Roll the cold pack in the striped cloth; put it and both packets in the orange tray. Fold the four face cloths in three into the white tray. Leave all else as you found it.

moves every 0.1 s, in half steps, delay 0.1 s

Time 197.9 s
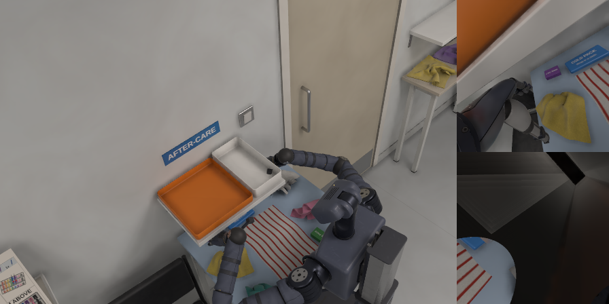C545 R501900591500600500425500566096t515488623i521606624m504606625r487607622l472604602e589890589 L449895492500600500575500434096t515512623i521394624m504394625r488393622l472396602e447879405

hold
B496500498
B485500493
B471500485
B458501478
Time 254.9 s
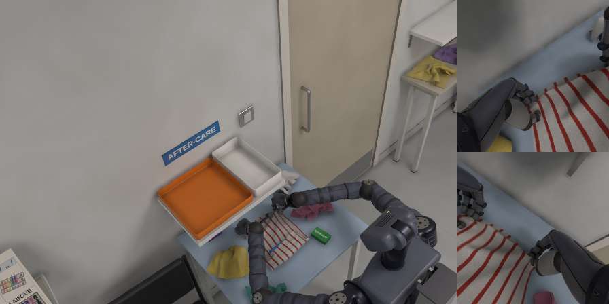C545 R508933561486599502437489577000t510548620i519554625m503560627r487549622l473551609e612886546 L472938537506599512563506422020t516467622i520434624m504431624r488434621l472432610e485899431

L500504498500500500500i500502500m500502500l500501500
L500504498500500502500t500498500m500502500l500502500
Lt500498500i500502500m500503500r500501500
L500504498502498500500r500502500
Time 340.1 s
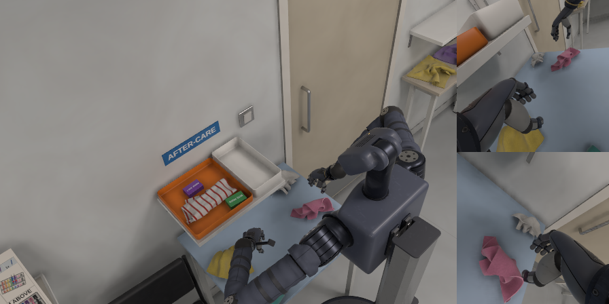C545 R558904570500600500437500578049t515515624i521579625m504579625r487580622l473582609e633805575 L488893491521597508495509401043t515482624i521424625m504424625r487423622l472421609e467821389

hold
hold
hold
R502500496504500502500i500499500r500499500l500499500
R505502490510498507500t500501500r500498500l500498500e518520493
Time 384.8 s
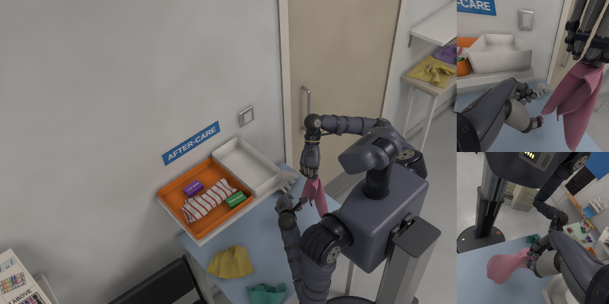C545 R548838535500600500478500403002t518540623i521557625m504556624r488552622l473555610e622818572 L527868523551573545559509419039t515480624i521426625m504426625r488426622l473423609e528873411

L498496504495494492500
R500500498 L500498500496498496500e490498503
hold
hold
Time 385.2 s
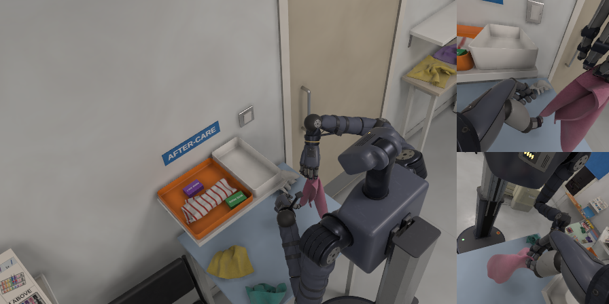C545 R548838535500600500477500403002t518540623i521557625m504556624r488552622l473555610e622818572 L527868524555571545563500422039t515480624i521426625m504426625r488426622l473423609e525872413

hold
hold
hold
L500500500
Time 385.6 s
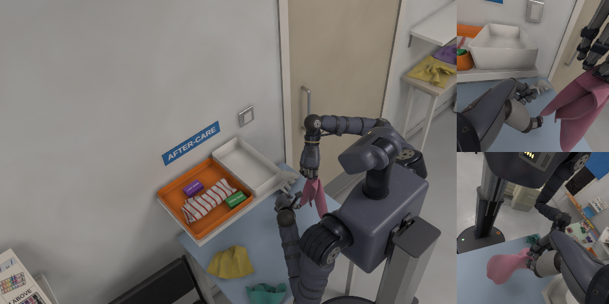C545 R548838535500600500478500403002t518540623i521557625m504556624r488552622l473555610e622818572 L527868524555571544563500422039t515480624i521426625m504426625r488426622l473423609e525872413

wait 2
L506506504e492500499
L513516511t500499500i500501500m500501500r500501500l499501500e482498499
L521528519e494500502
L528540526e516502507
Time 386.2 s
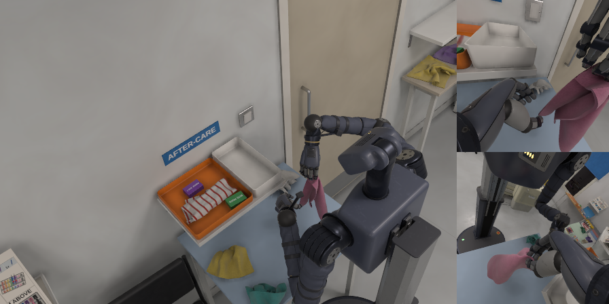C545 R548838534500600500478500403002t518540623i521557625m504556624r488552622l473555610e622818572 L528869525555571544563500422039t515480624i521426625m504426625r488426622l473424609e523872413

L532540526e513502509
L531536524e497500508
L521528517e494500508
L511518511
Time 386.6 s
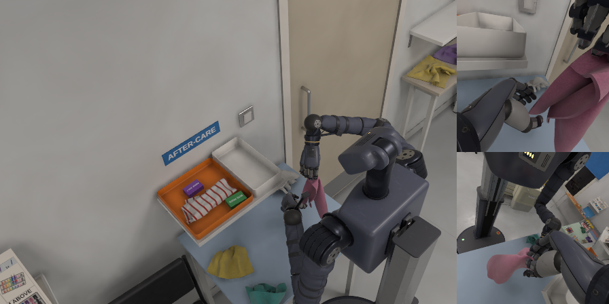C545 R548838535500600500478500403002t518540623i521557625m504556624r488552622l473555610e622818572 L534878531555571544563500422037t515480624i521427625m504427625r488426622l472424609e524872415

L506508506
hold
hold
Lt500498500i500501500m500502500r500502500l500503500
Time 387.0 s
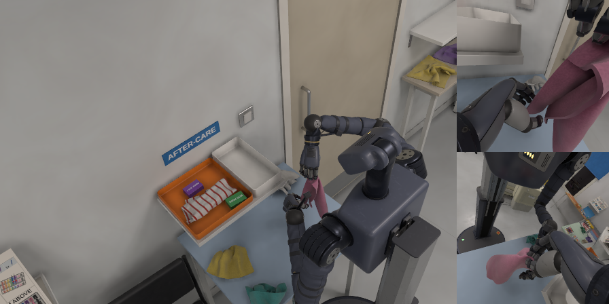C545 R548838535500600500478500403002t518540623i521557625m504556624r488552622l473555610e622818572 L536880533555571544563500422037t515480624i521427625m504427625r488426622l472424609e524873416

Lt500497500m500501500r500503500
Lt500499500r500501500
Lt500498500i500501500m500501500r500501500
Lt500499500r500501500l500501500
Lt500498500r500503500l500503500
Lt500494499i500503500m500502500r500503500
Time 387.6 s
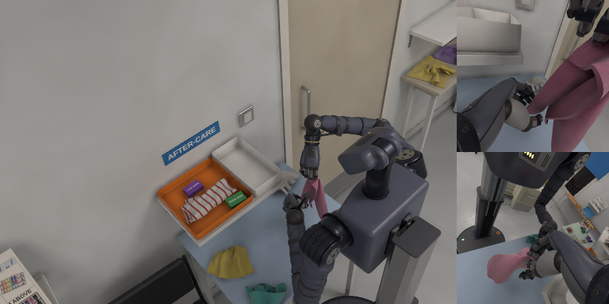C545 R548838535500600500478500403002t518540623i521557625m504556624r488552622l473555610e622818572 L536880533555571544563500422033t516477625i521429625m504429625r488429622l472427609e524873415

Lt499497500i500504500m500503500
Lt500497500i500501500m500501500
Lt500501500i500501500m500501500
Lt500498500i500501500m500501500r500503500l500503500
Lt499500500i500501500r500501500l500501500
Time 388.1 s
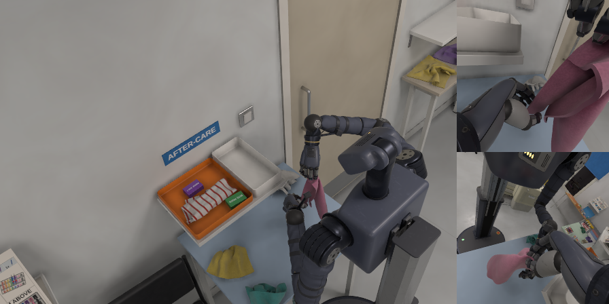C545 R548838535500600500478500403002t518540623i521557625m504556624r488552622l473555610e622818572 L536880533555571544563500422026t515473624i521431625m504431625r488432622l472430609e524873415

Lt500499500r500502500l500502500
Lt500494499i500503500m500502500
Lt500501500i500501500m500501500
Lt500497500i500502500m500501500
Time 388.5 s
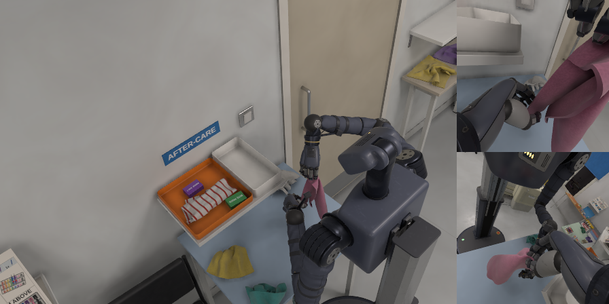C545 R548838535500600500478500403002t518540623i521557625m504556624r488552622l473555610e622818572 L536880533555571544563500422021t515470624i521434625m504433625r488435622l472432609e524873415

Lt500502500i501500500r500502500l500502500
Lt500496499i500502499m500501499l500503500
Lt500499500i500503500m500504500r500502500
Lt500498500i500501500m500501500
Lt501495499i500502500m500501500
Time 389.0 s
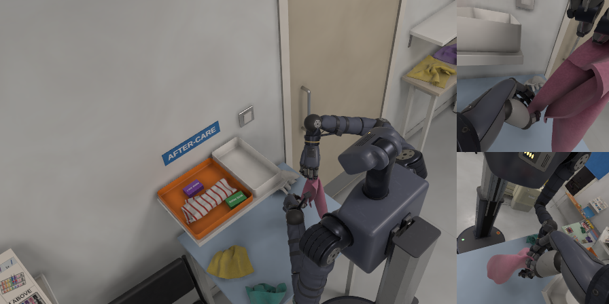C545 R548838535500600500478500403002t518540623i521557625m504556624r488552622l473555610e622818572 L536880533555571544563500422017t515468624i521436625m504436625r488437622l472435609e524873415

Lt500502500i500499500
Lt500499500i500502500m500501500r500504500l500504500
Lt500495499i500504499m500502500
Lt501491498i500505499m500503500
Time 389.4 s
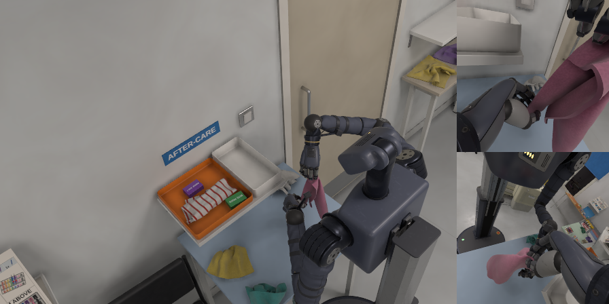C545 R548838535500600500478500403002t518540623i521557625m504556624r488552622l473555610e622818572 L536880533555571544563500422015t515467623i521438625m504436625r488439622l472437609e524873415

Lt500503501i500498501m500499501r500499500l500499500
Lt499505502i500498501m500501500r500499500l500499500
Lt499504501r500502500l500502500
Lt500501501m500501500r500501500l500501500
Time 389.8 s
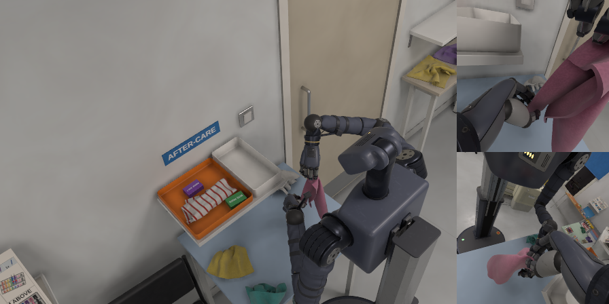C545 R548838535500600500478500403002t518540623i521557625m504556624r488552622l473555610e622818572 L536880533555571544563500422013t515467624i521438625m504438625r488440622l472439609e524873415

Lt500498500i500501500r500503500l500503500
Lt501494498i500503499m500501499
Lt500499500i500501500m499500500r500500499l500500501
Lt500497499i500501500m500501500r500501500l500501500
Lt499500501i500503501m500504501r500499500l500499500
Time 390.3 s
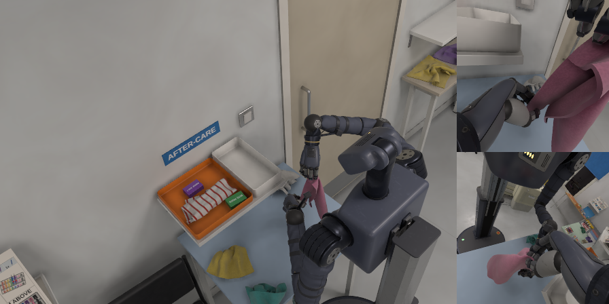C545 R548838535500600500478500403002t518540623i521557625m504556624r488552622l473555610e622818572 L536880533555571544563500422008t516463623i521440625m504439625r488443622l472441609e524873415

Lt500501500i500499500m501500500r500501500l500501500
Lt500496499i500503499m500501499r500502500l500502500
Lt501490497i500505498m500502499r500504500l500504500
Lt501489497i500506498m500503499
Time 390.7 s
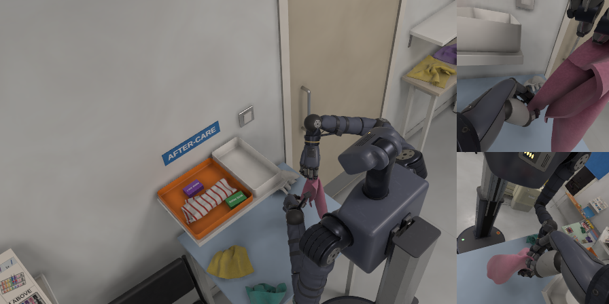C545 R548838535500600500478500403002t518540623i521557625m504556624r488552622l473555610e622818572 L536880533555571544563500422007t515463624i521441625m504440625r488443622l472442609e524873415

hold
hold
hold
hold
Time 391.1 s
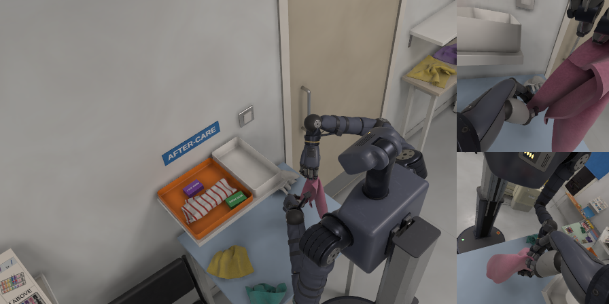C545 R548838535500600500478500403002t518540623i521557625m504556624r488552622l473555610e622818572 L536880533555571544563500422001t516458623i521443625m504442624r488447622l472444609e524873415

hold
hold
hold
hold
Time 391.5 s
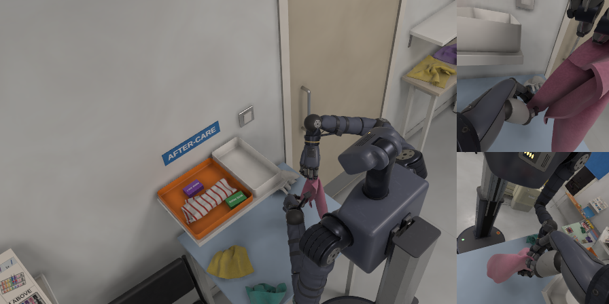C545 R548838535500600500478500403002t518540623i521557625m504556624r488552622l473555610e622818572 L536880533555571544563500422001t516458623i521442625m504442624r488447621l472445609e524873415

hold
hold
R502498500502498504500 L492494494500502500500
R504496498501498508500 L483484487498504502500
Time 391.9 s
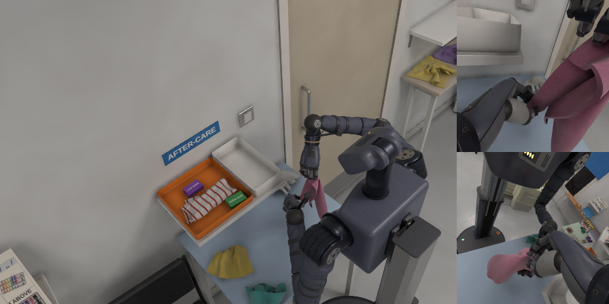C545 R548838535500600500478500403002t518540623i521557625m504556624r488552622l473555610e622818572 L536880533555571544563500422001t516458623i521442625m504442624r488447621l472445609e524873415

R508494497503498512500 L467470478496506506500
R512494495505498516500 L458458473493510510500
R512494495505498520500 L454448471493512512500
R510492495505496522500 L456444473491512513500
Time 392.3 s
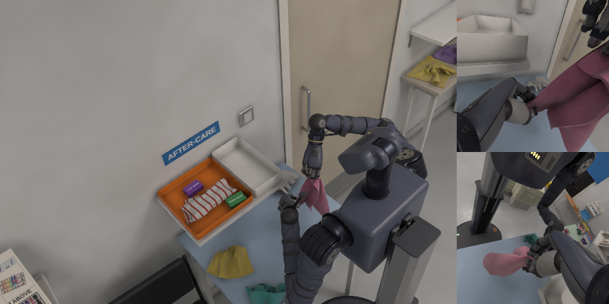C545 R550837534491600503479501402002t518540623i521557625m504556624r488552622l473555610e626818572 L529874528554574540559500419000t515457623i521443625m504442624r488447621l472445609e516871415

R510492497505496522500 L461442480489514513500
R508494497505496522500 L467438484489514515500
R508494497503496522500 L471434486489514519500
R506492496503496522500 L475430488489514521500
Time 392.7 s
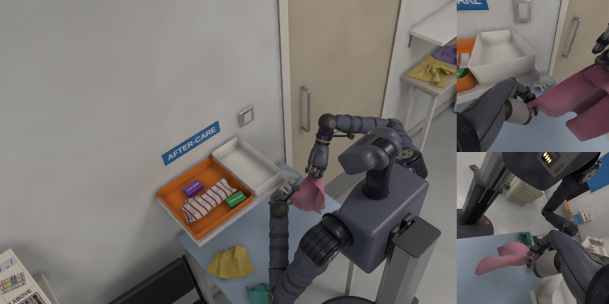C545 R551836533474596506481501402002t518540623i521557625m504556624r488552622l473555610e634819571 L521862523549582529551500414000t515458623i521443625m504442624r488447621l472445609e501866420

R506492496504496524500 L477426490489514523500
R506492496504496524500 L478424493488514525500
R506494496505496522500 L482422495488516525500
R506494498505496522500 L488422499488516525500e437426578
